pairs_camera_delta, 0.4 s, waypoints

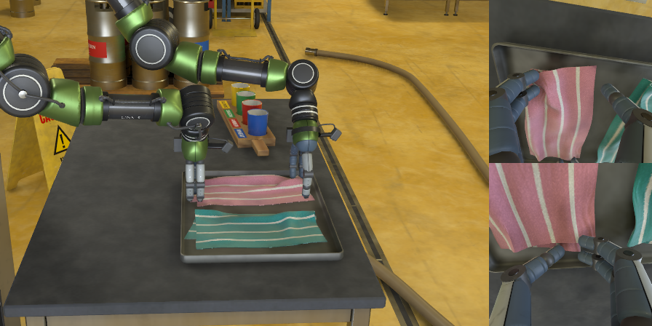R -113 66 1613, -2 92 39, 10 39 -92, 18, tips 0 -17 143, 12 19 145, -12 17 145. L 133 42 1646, -3 91 41, 11 41 -91, 84, tips 0 51 146, 12 -50 147, -12 -50 147. Base. Camera 729, 2 -92 -40

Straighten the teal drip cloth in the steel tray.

R: position x=-7 y=-55 z=-25 rotation rx=+0.0 ry=+0.0 rz=-0.1 grip=+12 thumb thumb_x=+0 thumb_y=-7 thumb_z=+3 index index_x=+0 index_y=+4 index_z=+2 middle middle_x=+0 middle_y=+6 middle_z=+2 | L: position x=+1 y=-52 z=-23 grip=-1 thumb thumb_x=+0 thumb_y=+0 thumb_z=+0 index index_x=+0 index_y=+0 index_z=+0 middle middle_x=+0 middle_y=+0 middle_z=+0 | base forward=+0 left=+0 turn_left=+0.0
